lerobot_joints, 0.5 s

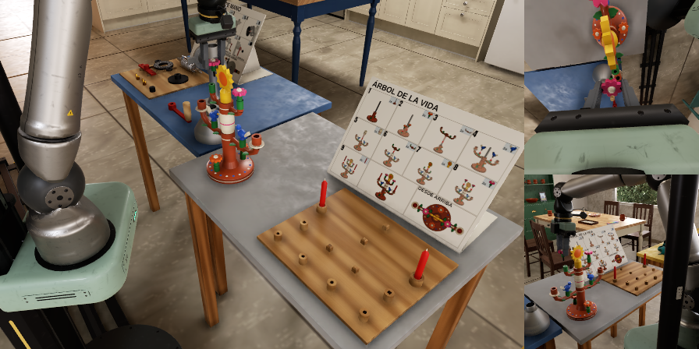R joints -30 16 21 90 1 72 -67, 366 385 1116, -6 12 -99, -90 -44 0, 35. Torso joints 489. Base. Camera 372 -649 1514, 9 79 -60, 99 -12 -1
{"j1.pos": -29.7, "j2.pos": 16.0, "j3.pos": 20.9, "j4.pos": 90.2, "j5.pos": 1.5, "j6.pos": 71.6, "j7.pos": -67.1, "grip.pos": 32, "t1.pos": 489.2, "forward.pos": 0.0, "left.pos": 0.0, "turn_left.pos": 0.0}

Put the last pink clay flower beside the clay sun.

{"j1.pos": -29.5, "j2.pos": 15.2, "j3.pos": 21.2, "j4.pos": 93.4, "j5.pos": 2.2, "j6.pos": 69.4, "j7.pos": -67.2, "grip.pos": 28, "t1.pos": 489.2, "forward.pos": -0.1, "left.pos": 0.1, "turn_left.pos": 0.0}
